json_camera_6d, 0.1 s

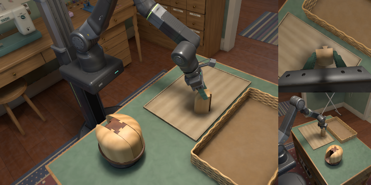R 288 -1 1007, 52 66 54, -13 69 -71, 51. Base. Camera 840, -14 -73 -67
{"arm": {"position": [0.288, -0.001, 1.007], "rotation": [0.842, -0.305, -0.445, -0.127, 0.690, -0.713], "gripper": 0.051}, "base": [0.000, 0.000, 0.000]}

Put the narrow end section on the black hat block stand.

{"arm": {"position": [0.283, -0.015, 0.991], "rotation": [0.840, -0.305, -0.448, -0.132, 0.686, -0.715], "gripper": 0.041}, "base": [0.000, 0.000, 0.000]}
